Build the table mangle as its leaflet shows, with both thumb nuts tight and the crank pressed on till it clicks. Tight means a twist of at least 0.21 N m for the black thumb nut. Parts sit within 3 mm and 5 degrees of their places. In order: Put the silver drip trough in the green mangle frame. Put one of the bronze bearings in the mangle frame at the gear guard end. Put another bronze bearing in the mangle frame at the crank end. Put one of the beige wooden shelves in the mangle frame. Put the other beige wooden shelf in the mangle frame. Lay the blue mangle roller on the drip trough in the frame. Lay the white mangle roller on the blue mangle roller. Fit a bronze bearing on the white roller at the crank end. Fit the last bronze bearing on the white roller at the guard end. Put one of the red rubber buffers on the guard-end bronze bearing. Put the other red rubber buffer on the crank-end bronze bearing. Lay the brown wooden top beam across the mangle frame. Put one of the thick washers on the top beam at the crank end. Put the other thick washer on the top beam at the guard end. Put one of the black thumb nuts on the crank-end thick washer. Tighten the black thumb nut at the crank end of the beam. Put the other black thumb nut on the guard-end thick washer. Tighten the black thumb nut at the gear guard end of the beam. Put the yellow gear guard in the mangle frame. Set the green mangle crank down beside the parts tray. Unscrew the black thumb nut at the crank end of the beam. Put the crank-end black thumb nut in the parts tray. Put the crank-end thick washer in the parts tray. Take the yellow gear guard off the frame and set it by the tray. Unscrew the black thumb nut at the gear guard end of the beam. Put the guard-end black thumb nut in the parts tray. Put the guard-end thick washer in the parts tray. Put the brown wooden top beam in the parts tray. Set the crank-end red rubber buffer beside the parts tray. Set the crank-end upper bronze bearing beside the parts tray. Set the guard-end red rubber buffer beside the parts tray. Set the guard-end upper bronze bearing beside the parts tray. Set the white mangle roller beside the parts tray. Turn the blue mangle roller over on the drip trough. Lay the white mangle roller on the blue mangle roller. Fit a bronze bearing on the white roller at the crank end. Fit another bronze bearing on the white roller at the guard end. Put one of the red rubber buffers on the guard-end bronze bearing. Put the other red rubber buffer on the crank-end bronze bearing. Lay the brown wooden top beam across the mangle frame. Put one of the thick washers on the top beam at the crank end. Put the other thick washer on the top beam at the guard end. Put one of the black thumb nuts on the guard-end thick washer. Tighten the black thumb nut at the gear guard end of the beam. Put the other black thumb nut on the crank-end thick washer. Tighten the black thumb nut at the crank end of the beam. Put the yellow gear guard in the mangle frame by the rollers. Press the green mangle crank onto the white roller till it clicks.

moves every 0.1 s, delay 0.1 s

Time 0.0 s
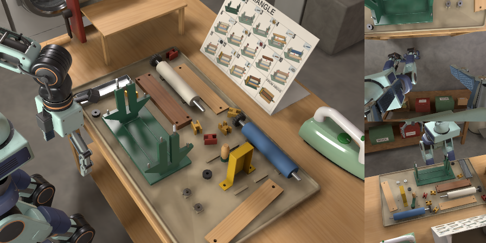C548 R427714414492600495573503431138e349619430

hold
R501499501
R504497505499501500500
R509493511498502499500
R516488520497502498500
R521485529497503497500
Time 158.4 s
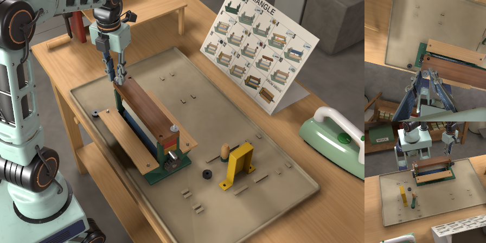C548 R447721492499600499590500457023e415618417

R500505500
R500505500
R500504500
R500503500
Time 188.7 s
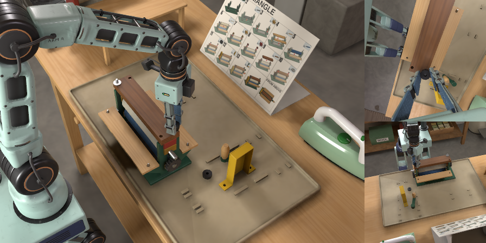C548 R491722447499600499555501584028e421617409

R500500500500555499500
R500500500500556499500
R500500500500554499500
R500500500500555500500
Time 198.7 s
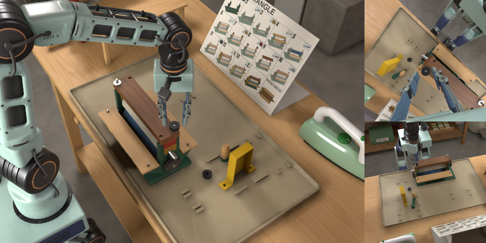C548 R495710446500600499401500489042e419617408

R538513489500482500500
R540532490500481500500
R534540491500482500500
R526546492500482500500
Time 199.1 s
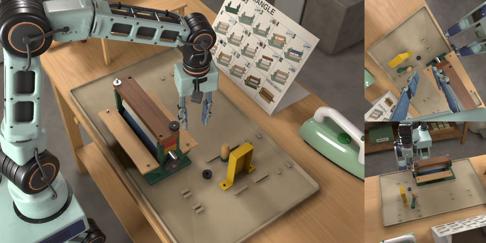C548 R509718442499600500406499466045e431621419

R519550494500482499500
R511553497500482499500
R504553499500482499500
R501550500500483499500
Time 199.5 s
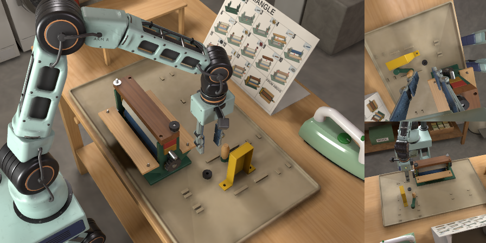C548 R516742440499600500420499440045e443627425

R500545500500485499500
R499535499500488499500
R499525500501491500500
R499516500501495500500
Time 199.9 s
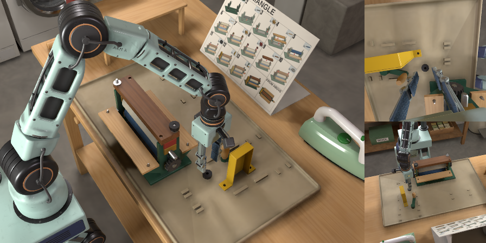C548 R516758440498600500433499426045e450631428

R501509500
R500505500
R500503500
hold
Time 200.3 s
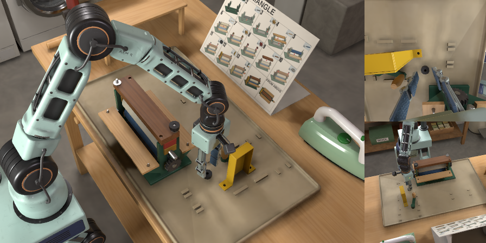C548 R516761440499600500434499425045e452632429

hold
hold
R500507500500499500500
R500514501
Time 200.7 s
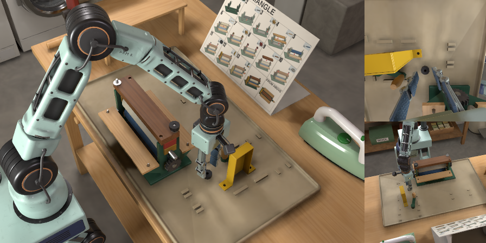C548 R516762440499600500434500425045e452633429

R500517501
R500514500500499500500
R500510500
R500506500
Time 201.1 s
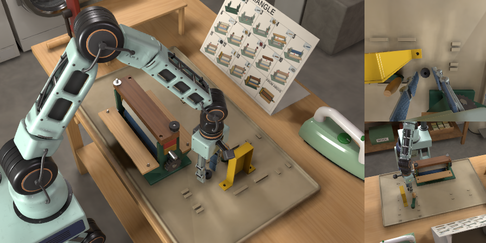C548 R516769440499600500435499424045e455636430

R500503500
hold
R500501500
R500501500500500500460
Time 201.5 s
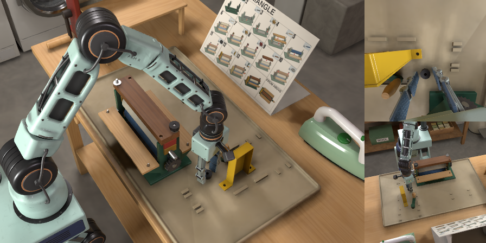C548 R516769440499600500435499424045e456636430

R500500500500500500460
R500499500500500500460
R500500500500500500461
R500500500
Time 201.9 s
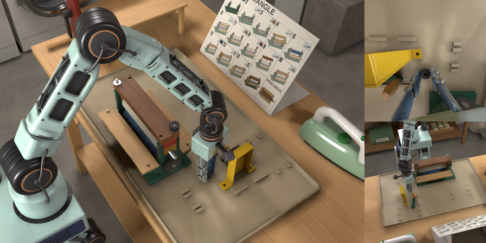C548 R516769440499600500435499424028e456636430

hold
R500497500
R500491500
R500481500500498500500
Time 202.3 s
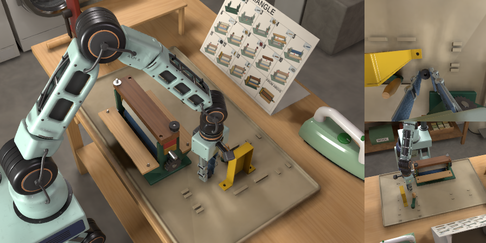C548 R516766440499600500436499424027e455635430

R500472500500494500500
R500462500500489500500
R500454500499485500500
R500450500499483500500
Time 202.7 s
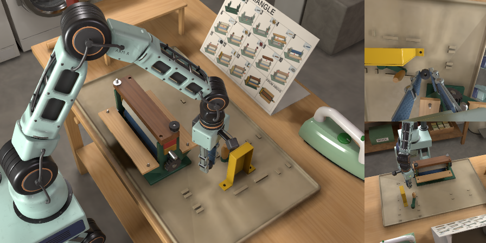C548 R516752440500600500448500415027e447629425

R500448500500482500500
R500448500500482501500
R499448500500483501500
R495450504499482501500
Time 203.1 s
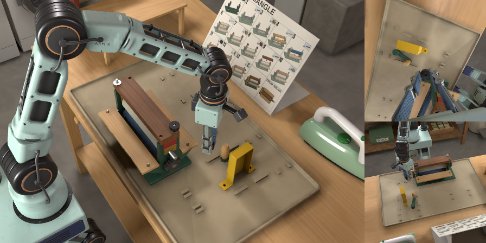C548 R516726440500600500475500403027e438623418

R489451508499482501500
R480461516500482500500
R470473524500482500500
R462486529500482501500
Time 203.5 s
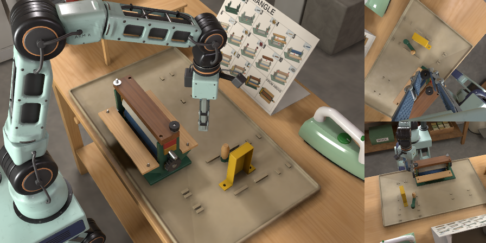C548 R505711448500600500502500400027e429619413

R459496532500482501500
R458501532500482501500
R458502532500483501500
R458502532500483501500
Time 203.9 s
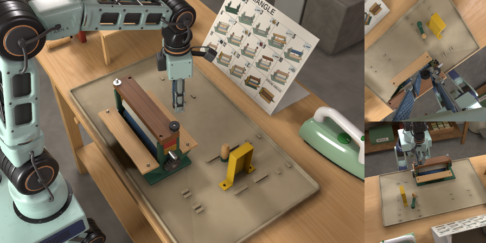C548 R487711462500600499529499404027e421617411

R458502533500482501500
R458502532500482501500
R459502532501482500500
R458502532501482500500
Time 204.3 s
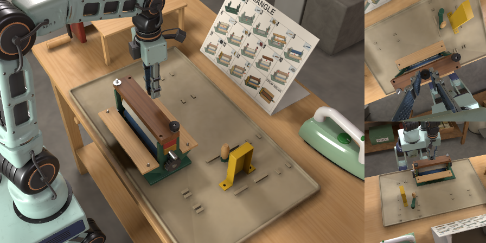C548 R471712474500600499551499414027e416617410

R458501532500483501500
R461501531500483501500
R464502528500484501500
R471503522501488501500
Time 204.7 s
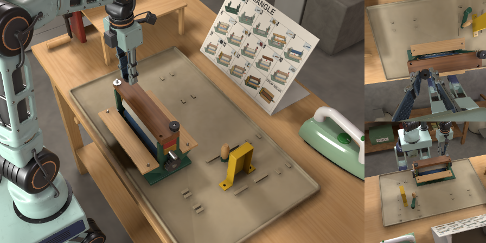C548 R453713488500600499572499431027e415617413

R479505516501492501500
R487506510501495501500
R494506505
R498505502500500500500
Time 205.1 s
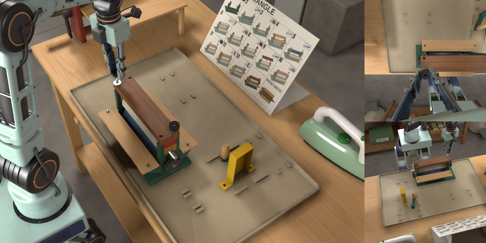C548 R448715492499600499577500436027e415617415

hold
R500502500
hold
hold
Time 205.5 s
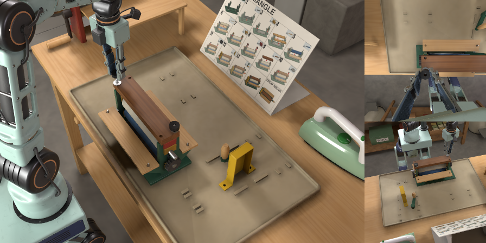C548 R448716492499600499576500435027e416618416

hold
R500500499
R499502499
R499504498
R499505499
R500505500
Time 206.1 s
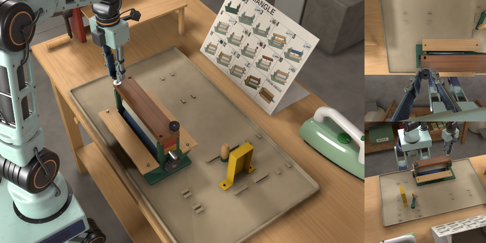C548 R447717491499600499576500435027e416617415

R500505500
R500505500
R500505499
R500505499
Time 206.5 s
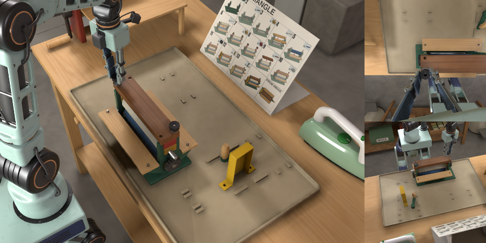C548 R447719492499600499576500435027e416618416

R500504500
hold
R500501499
hold
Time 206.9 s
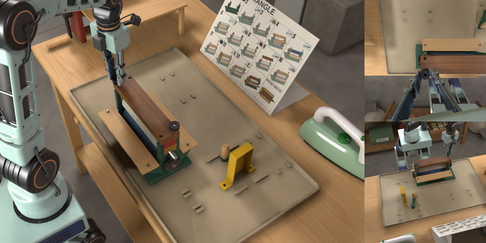C548 R447720492499600499576500435027e416618416

hold
R500500500
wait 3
R500500499500521500504
R500501499500541500500
R500501499500548500500
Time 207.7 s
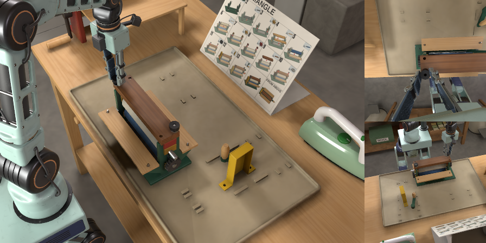C548 R447720492500600499554500416027e416618416

R500501499500549500500
R500501499500549500500
R500501499500549500500
R500501499500549500500
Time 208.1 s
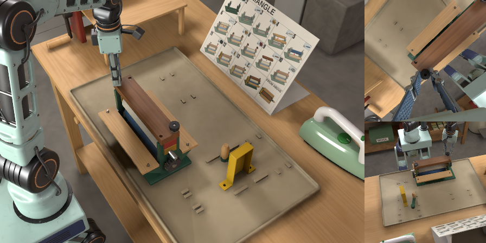C548 R447720492500600499493499400027e416618416

R500501500500549500500
R500501500500549500500
R500501500500550500500
R500501500500549500500
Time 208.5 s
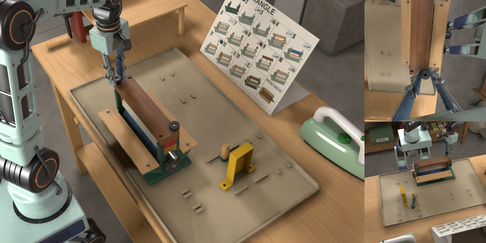C548 R447720491500600499422499438027e415618417

R500501500500549500500
R500501500500548500500
R500501500500545500500
R500501500500529500500
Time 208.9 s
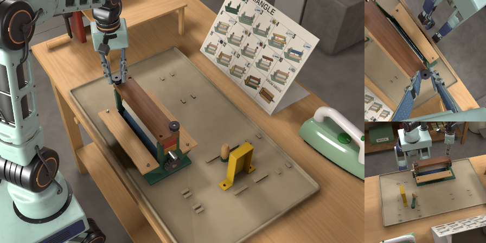C548 R447720491500600499400500504027e415618417

hold
hold
hold
R501501500500494500515
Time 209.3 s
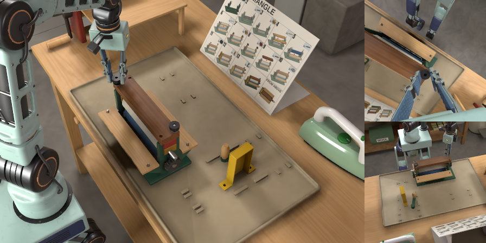C548 R447720491500600499401500514027e415618417

R501501500500485500508
R501501500500469500500
R500500501500454500500
R499499500500447500500
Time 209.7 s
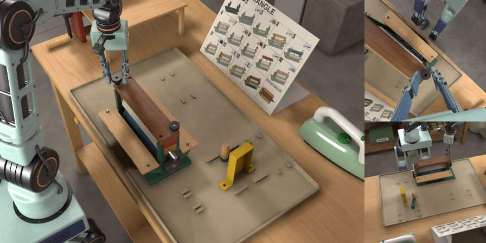C548 R447721491500600499404500471035e415618417

R500500500500446500500
R500500500500446500500
R500500500500446500500
R500500500500447500500
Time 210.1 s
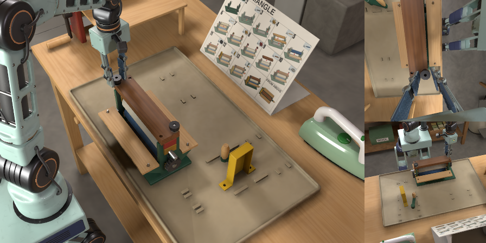C548 R447721491500600499455499411035e416618416

R500500500500446500500
R500500500500446500500
R500500500500447500500
R500500500500447500500
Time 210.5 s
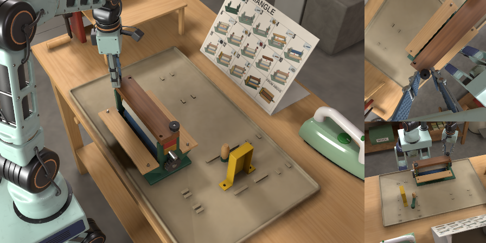C548 R447721491500600500533500406035e416618416

R500500500500446500500
R500500500500446500500
R500500500500446500500
R500500500500446500500
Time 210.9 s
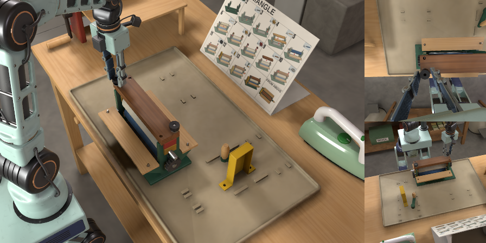C548 R447721491499600500586501450035e416618416

R500500500500446500500
R500500500500445499500
R500500500500446499500
R500500500500447500500
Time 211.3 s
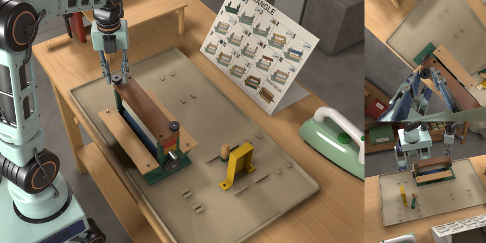C548 R447721491500600500596500529035e417618416

R501500500500447500500
R500500500500447500500
R500500500500446500500
R500500500500446500500
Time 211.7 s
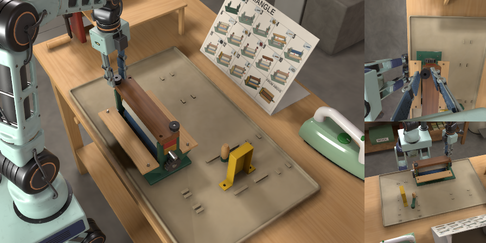C548 R447721491499600500546501589035e417618416

R500500500500446500500
R500500500500446500500
R500500500500446500500
R500500500500447500500
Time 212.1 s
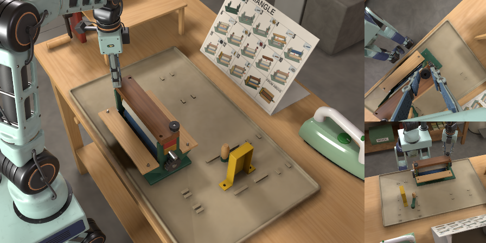C548 R447721491499600499468500595035e418618416

R499500500500450500487
R500500500501469500500
R500500500501492500500
R501500500500521500500
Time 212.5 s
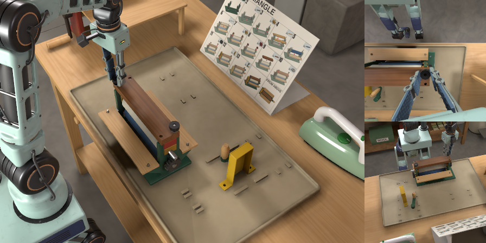C548 R447721491499600500422499562028e418618415

R501500500500543500500
R501500500500553500493
R501500500500556500504
R501500500500555500500
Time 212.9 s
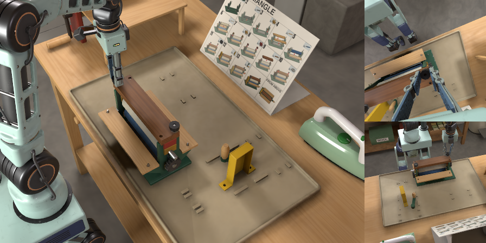C548 R447721492499600500483500599028e418618415

R501500500500554500500
R501500500500555500500
R501500499500555500500
R501500499500555500500
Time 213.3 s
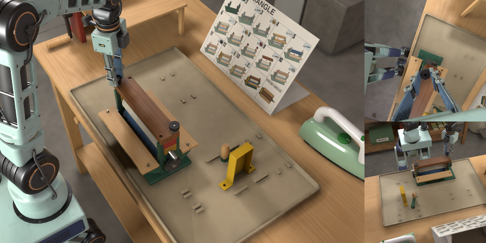C548 R447721492500600500552500585028e417618416

R501500499500555500500
R501500499500555500500
R501500499500556501500
R501500499500556501500
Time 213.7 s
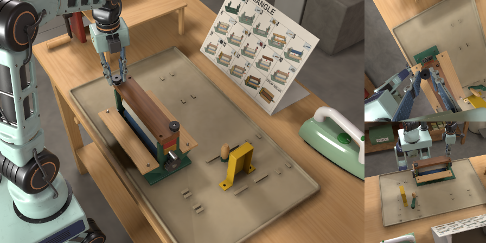C548 R447721492499600500600501509028e417618416

R501500499500555500500
R500500500499554500500
R501500501500555500504
R501500501500555500500
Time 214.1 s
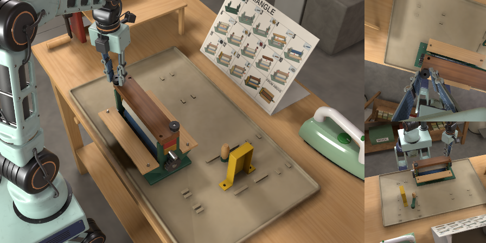C548 R447721491499600499575500433027e417618416

R501500500500555500500
R502500500500555500500
R502500500500555500500
R502500500500555500500
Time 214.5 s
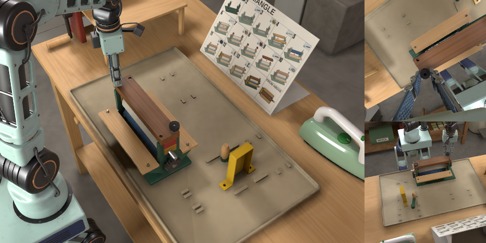C548 R447721492499600499502499400027e416618416

R502500500500555500500
R502500499500555500500
R502500499500555500500
R502500499500555500500
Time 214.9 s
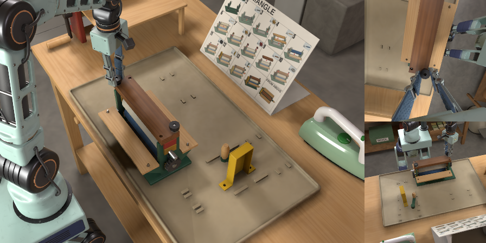C548 R447721492499600500436499423027e416618416

R501500499500555500500
R501500499499555500500
R501500498499551500500
R501500498500532500500
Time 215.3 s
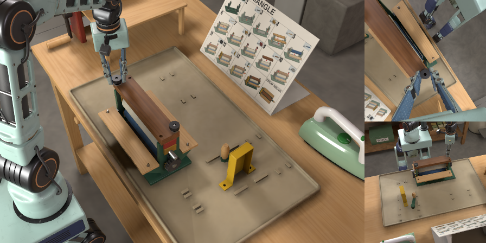C548 R447721492500600500400500503027e415618417

R501500498500512500500
hold
hold
R500500500500500500500
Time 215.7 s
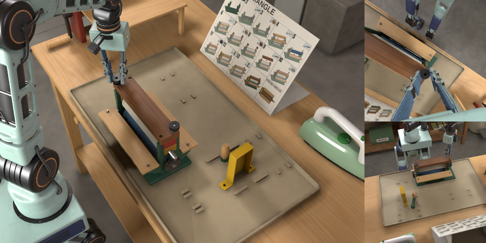C548 R447721492499600500401499514027e415618417

hold
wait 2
R500500499500493500515
R500500498499485500508
R500500499500469500500
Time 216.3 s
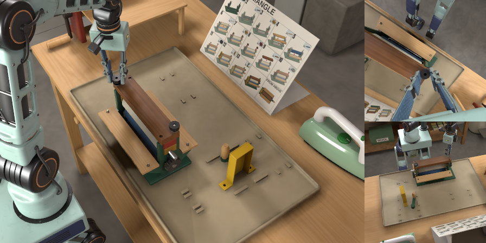C548 R447721492499600500400499507035e415618417

R500500500500454500500
R500500500500447500500
R500500500500446500500
R500500500500447500500
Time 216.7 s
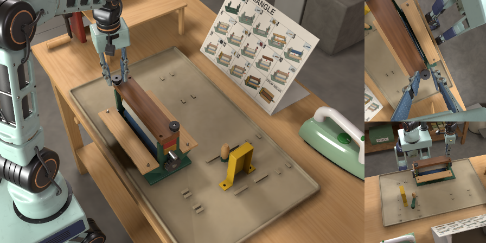C548 R447721491499600499424499435035e416618417

R500500500500447500500
R500500500500446500500
R500500500500446500500
R500500500500446500500
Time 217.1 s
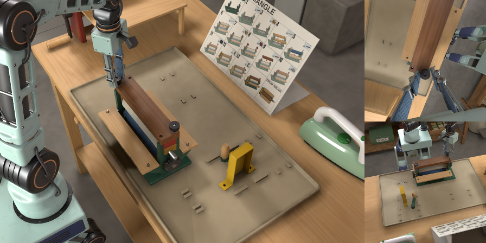C548 R447721491499600499484499401035e416618416

R500500500500447500500
R500500500500446500500
R500500500500446500500
R500500500500446500500
